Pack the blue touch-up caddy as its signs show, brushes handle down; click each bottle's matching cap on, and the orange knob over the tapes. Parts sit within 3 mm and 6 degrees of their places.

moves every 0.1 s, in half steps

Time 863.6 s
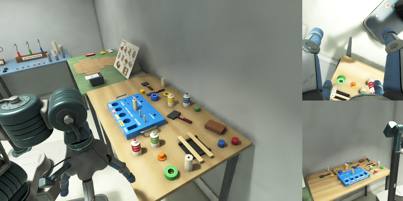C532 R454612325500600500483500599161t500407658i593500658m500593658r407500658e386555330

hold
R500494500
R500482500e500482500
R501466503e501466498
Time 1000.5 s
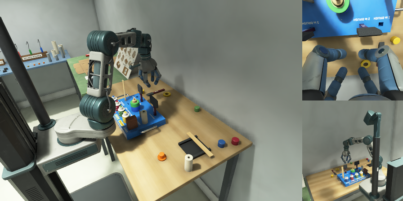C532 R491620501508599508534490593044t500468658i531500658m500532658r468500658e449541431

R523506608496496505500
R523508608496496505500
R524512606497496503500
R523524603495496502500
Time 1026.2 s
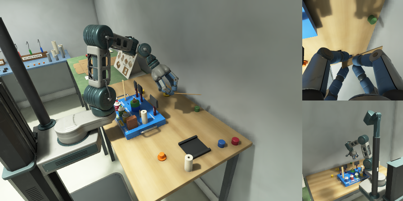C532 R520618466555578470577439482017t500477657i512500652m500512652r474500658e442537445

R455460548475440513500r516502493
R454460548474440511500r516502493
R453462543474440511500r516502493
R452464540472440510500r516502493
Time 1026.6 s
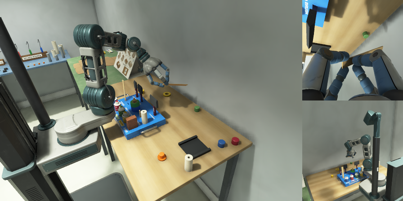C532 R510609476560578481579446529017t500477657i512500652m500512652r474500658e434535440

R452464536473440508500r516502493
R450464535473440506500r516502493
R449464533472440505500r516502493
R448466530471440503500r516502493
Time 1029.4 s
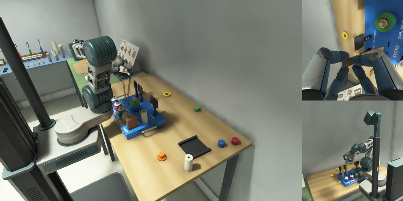C532 R458604494552576538416537540017t500476657i512500652m500512652r474500657e449544414

R496538500t499508497r516503493e485472480
R499544497t499508497r516504493e477474483
R499530497499498502500t499508497r516504493e486486487
Rt499508497r516504493
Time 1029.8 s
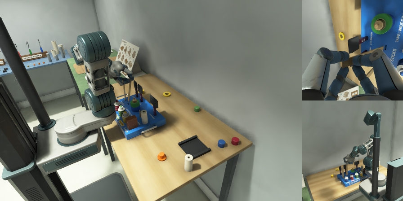C532 R457611493552576538416538539017t500476658i512500652m500512652r474500657e446539412

Rt499508497r516504493
Rt499508497r516504493
R497502501t499508497r516504493
R488514503502502501500r516504493
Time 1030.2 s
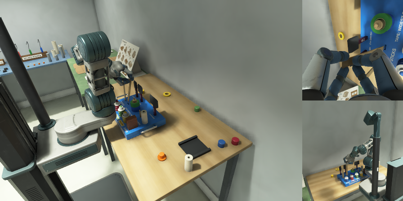C532 R457612494552577538416537539017t500476658i512500652m500512652r474500657e446539412

R485522504r516504493
R492520503r516504493
R505514498r516504493
R510508498499500502500r516504493
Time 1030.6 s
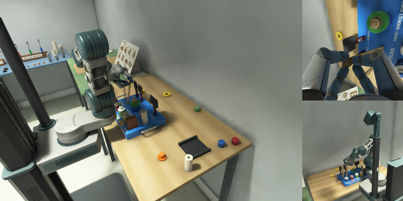C532 R456615494552576538416537540017t500476658i512500652m500512652r474500657e444537414

R508506497r516504493e489494489
R509504495r516504493e489494489
R507504494r516504493e493496491
R503506497r516504493e496498494
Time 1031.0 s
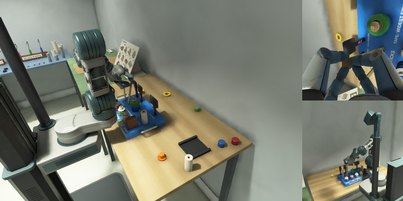C532 R457617493552577538416537540017t500476658i512500652m500512652r474500657e442536412

Rr516504493e496498498
R498502499t499508497r516504493
Rt499508497r516504493
Rt499508497r516504493
Rt499508497r516504493
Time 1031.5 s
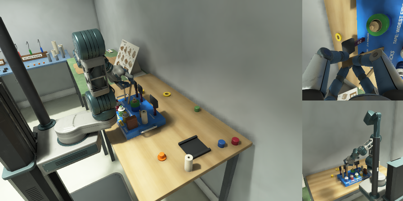C532 R457617493551577538416537540017t500476658i512500652m500512652r474500657e442536412

R494500499500500496500t499511495i496500497m500495497r520504490
R473502502499500482500t499514493i491500495m500491495r524504488e479492550
R454506506496500470500t499515493r524504488e449490583
R447512508496500463500t499514494r524504488e420498590
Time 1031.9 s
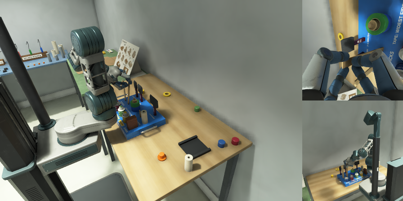C532 R454617493558573538419544539014t500477657i510500651m500510651r474500657e437535421

R456518507498498469500t499513494r524504488e414506574
R479522504499498482500t499514494r524504488e439508541
R497524503t499514494r524504488e470508515
R504520502t499514494r524505488e488506503
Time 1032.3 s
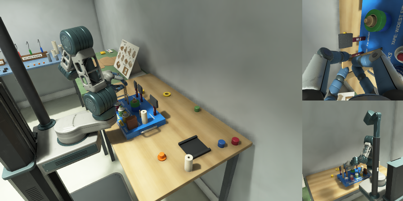C532 R447622495570561537428558538014t500477657i510500651m500510651r474500657e424536431

R500514500t499509496i496500497m500496497r516503492e494504499
R494506498t500502499i499500499m500499499r504501498
R493502495t500499500i502500500m500502500r498500500
R495500496t500497500i503500500m500503500r497500500
